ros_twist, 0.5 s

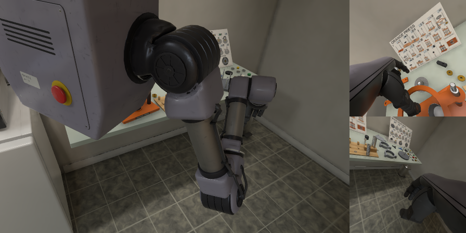R 445 -313 993, 0 3 -100, 100 8 1, 31, tips 15 24 124, 22 69 125, 5 70 126, -11 40 66, -27 38 59. L 533 311 1031, -2 0 -100, -36 -93 0, 56, tips 15 0 124, 25 -97 126, 5 -44 74, -11 -40 66, -27 -38 59. Base. Camera -289 -374 1479, 73 36 -58, 48 -87 6

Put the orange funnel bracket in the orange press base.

right_twist: {linear: {x: 0.000, y: 0.000, z: 0.000}, angular: {x: 0.00, y: 0.00, z: 0.00}}
right_gripper: {position: 0.031}
right_thumb: {thumb_x: 0.000, thumb_y: 0.000, thumb_z: 0.000}
right_index: {index_x: 0.000, index_y: 0.000, index_z: 0.000}
right_middle: {middle_x: 0.000, middle_y: 0.000, middle_z: 0.000}
right_ring: {ring_x: 0.000, ring_y: 0.000, ring_z: 0.000}
right_little: {little_x: 0.000, little_y: 0.000, little_z: 0.000}
left_twist: {linear: {x: 0.000, y: 0.000, z: 0.000}, angular: {x: 0.00, y: 0.00, z: 0.00}}
left_gripper: {position: 0.071}
left_thumb: {thumb_x: 0.000, thumb_y: 0.006, thumb_z: -0.003}
left_index: {index_x: 0.001, index_y: -0.007, index_z: -0.002}
left_middle: {middle_x: 0.000, middle_y: 0.000, middle_z: 0.000}
left_ring: {ring_x: 0.000, ring_y: 0.000, ring_z: 0.000}
left_little: {little_x: 0.000, little_y: 0.000, little_z: 0.000}
cmd_vel: {linear: {x: 0.000, y: 0.000}, angular: {z: 0.000}}
